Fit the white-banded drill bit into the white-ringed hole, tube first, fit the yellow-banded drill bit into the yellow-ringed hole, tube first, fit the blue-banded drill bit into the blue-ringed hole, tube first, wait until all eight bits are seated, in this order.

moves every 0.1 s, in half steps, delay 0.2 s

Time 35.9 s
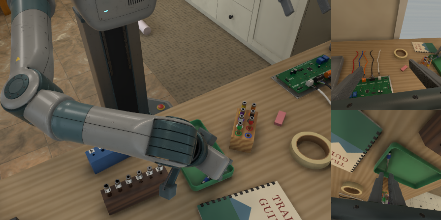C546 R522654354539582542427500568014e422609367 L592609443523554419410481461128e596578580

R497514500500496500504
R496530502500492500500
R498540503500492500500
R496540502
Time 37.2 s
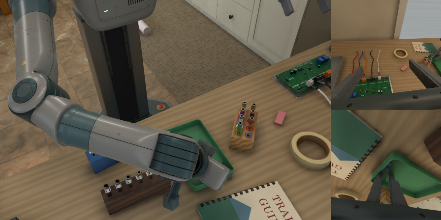C546 R522663354537582543424500565018e423613368 L592609443523554419410481461128e596578580

hold
hold
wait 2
R497472505499504502500
R497448510497514505500
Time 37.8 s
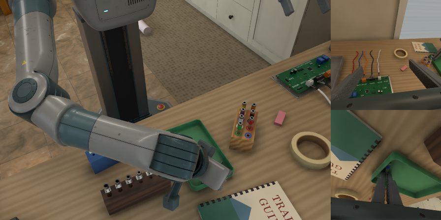C546 R522663354537582543424500565006e424613368 L592609443523554419410481461128e596578580

R494438523495536511500
R491444537493558517500e437484485
R487458550493576517500 Le502500497
R486470554491586516500
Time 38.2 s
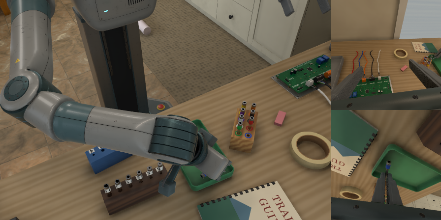C546 R522656356538584537432499573006e421610367 L592609443523554419410481461128e596578580

R487480557492590511500
R487486560493594507500e465506497
R487492560494596501500e482516502
R486496561493596495500
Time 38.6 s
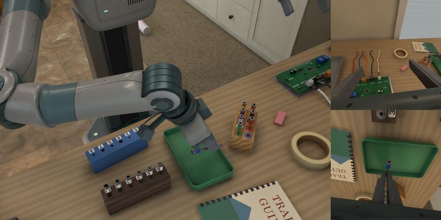C546 R520652364543589513472499596006e410608365 L592609443523554419410481461128e596577580

R486500561494596491500
R487506564494598484500
R487510564493598478500
R490522556493584478500
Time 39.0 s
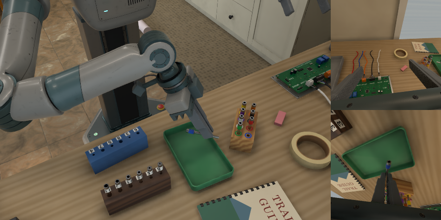C546 R519652373544589487523503597006e407611365 L592609443523554419410481461128e596577580

R490528545494564481500
R492526529496540488500
R494520515
hold
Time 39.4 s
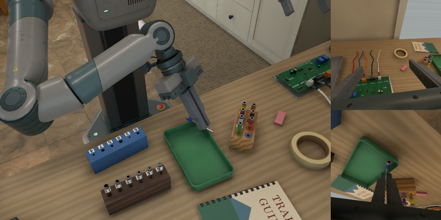C546 R517655382543583464562501578006e414618368 L592609443523554419410481461128e597577580

hold
hold
hold
R497502500500500500512
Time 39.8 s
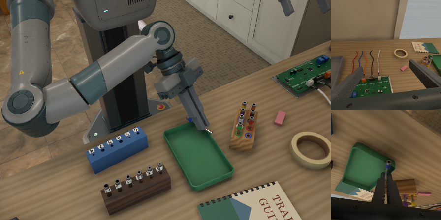C546 R517657383543582461567500574006e416622369 L592609443523554419410481461128e597578580

hold
hold
R497498500
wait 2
R480498518500500497500
R461498534496500495500
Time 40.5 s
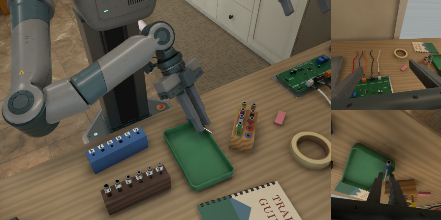C546 R517657383542582461567500574018e416622370 L592609443523554419410481461128e597577580

R445496550495500494500
R441498552493500493500
R451502541493500493500
R468508529493500493500
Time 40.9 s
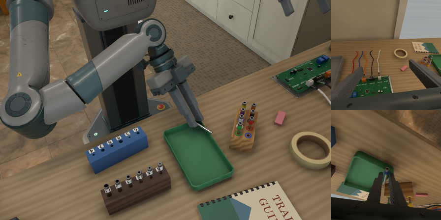C546 R511657388544580460567500574018e413624370 L592609443523554419410481461128e597578580

R481512516
R490512507
R493508503498500499500
R496504502
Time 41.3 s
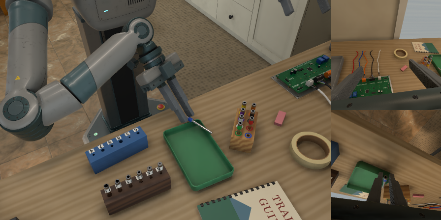C546 R506658393547577457567500574018e410627371 L592609443523554419410481461128e597577580

hold
hold
hold
R497498500500500500482
hold
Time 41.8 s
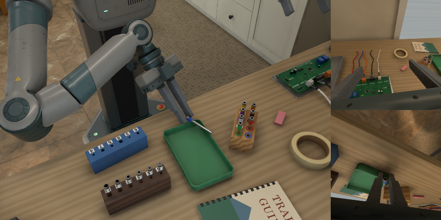C546 R506659393548577457567500574018e409628371 L592609443523554419410481461128e597578580

hold
hold
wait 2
R499464502
R499428502e519432477
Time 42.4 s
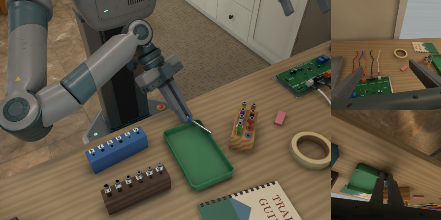C546 R506659393547577457567501574010e409628371 L592609443523554419410481461128e597578580

R503384500e530386465
R508358496e535364464
R519344491505504496500e532344469
R529338484511508491500e527356480 Le502498497
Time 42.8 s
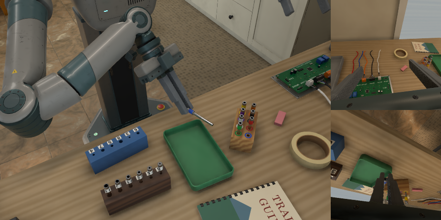C546 R507648392548576457567500574010e412620368 L592609443523554419410481461128e597577580

R542346478532526479500e518398488
R553360474555542463500e510452497
R558386470577560454500
R558410467590570449500
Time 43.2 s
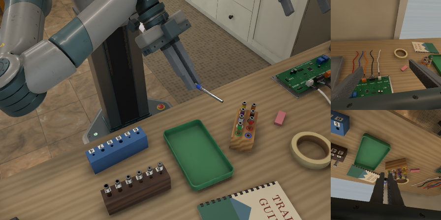C546 R512624390549578460572489569010e416598364 L592609443523554419410481461128e597577580

R556434469598576452500
R556452469602578457500
R555468470606578465500
R554480469610576470500
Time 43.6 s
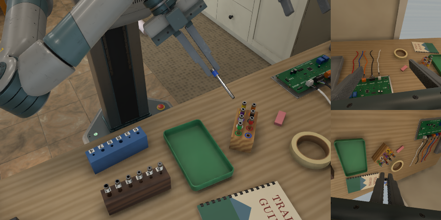C546 R521610385558579479581446522010e418600365 L592609443523554419410481461128e596577580

R554492469612576476500
R554502469614574485500
R556516469615572493500e547570531
R559534468616568499500e552574537
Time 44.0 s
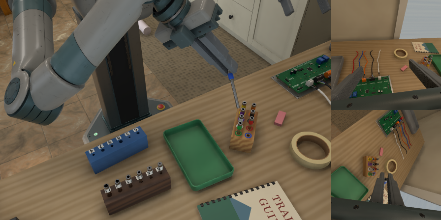C546 R530607380566575500567442454010e422610367 L592609443523554419410481461128e596577580

R559568468599558502500e546580540
R558598467577544505500e534580541
R545606475548528505500
R528594485
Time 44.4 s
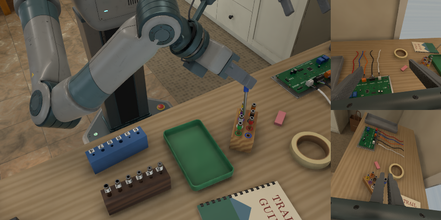C546 R540614375570569521542484411010e429621373 L592609443523554419410481461128e596577580

R512568494
R504544498
hold
hold
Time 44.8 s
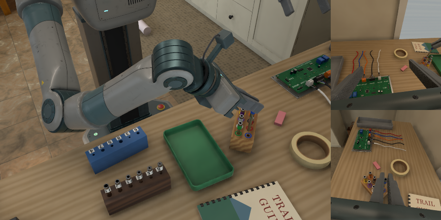C546 R545628372570566525534499406010e431631377 L592609443523554419410481461128e596577580

R497502500
hold
hold
hold
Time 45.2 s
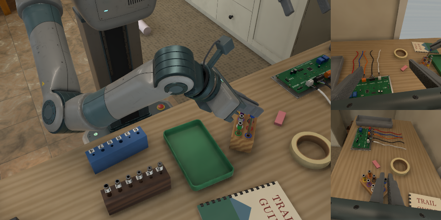C546 R545630372570567525534499406010e431632378 L592609443523554419410481461128e596577580

R497500500500500500508
R497502500
R497504500
R497506500
hold
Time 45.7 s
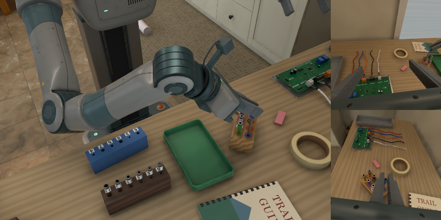C546 R545631372570567525534499406010e431633378 L592609443523554419410481461128e596577580

R497504500
R497504500
R497504500
hold
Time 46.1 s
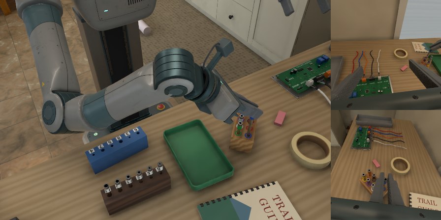C546 R545632372570567525534499406010e430633378 L592609443523554419410481461128e596577580

hold
hold
R497506500
R497514500
R497526500
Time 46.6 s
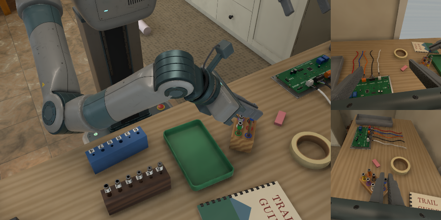C546 R545633372570567525534499406010e430634378 L592609443523554419410481461128e596577580

R497532500
R497538500
R497538500
R497532500
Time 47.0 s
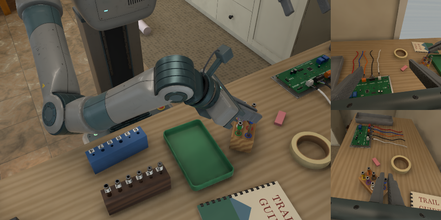C546 R545636372570567525534499406010e430635379 L592609443523554419410481461128e596577580

R497524500
R496516502
hold
hold
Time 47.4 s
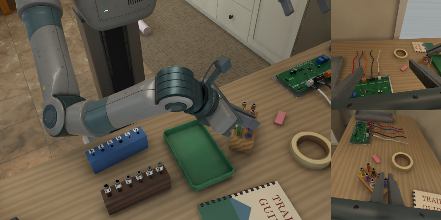C546 R545642372570567525534499406010e428639380 L592609443523554419410481461128e596577580

R497498500
hold
hold
R497496500500500500510
R497496500500500500504
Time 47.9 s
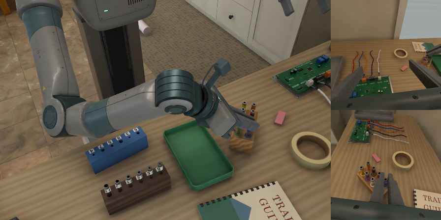C546 R545643372570567525534499406010e428639381 L592609443523554419410481461128e596577580

hold
hold
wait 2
R491484499
R485468497
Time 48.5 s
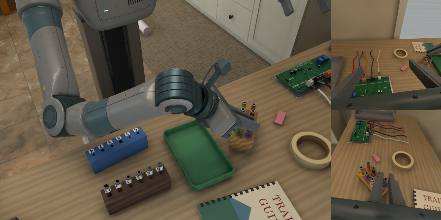C546 R545643372570567525534499406014e428639381 L592609443523554419410481461128e596577580

R475448494497500505500
R465438490496500512500
R456438486492500521500
R449442486491500530500
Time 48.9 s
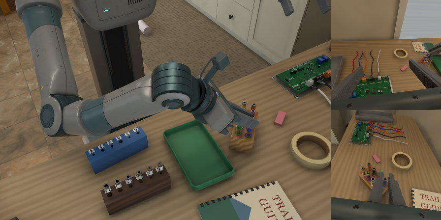C546 R543638371569568524534499406014e428637379 L592609443523554419410481461128e596577580

R449454486490500532500
R456464486489500529500
R470478491493500520500
hold
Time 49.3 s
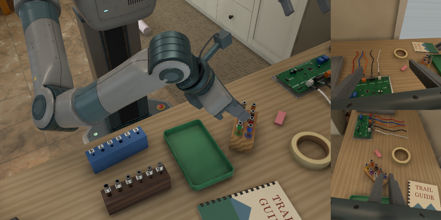C546 R536629369559578521534499406014e428626374 L592609443523554419410481461128e596577580

hold
hold
hold
hold
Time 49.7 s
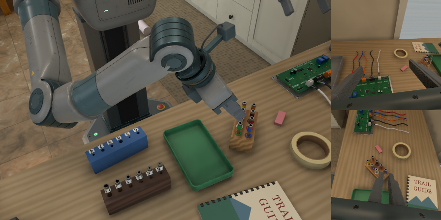C546 R534628368553582519534499406014e429620372 L592609443523554419410481461128e596577580

hold
hold
hold
hold
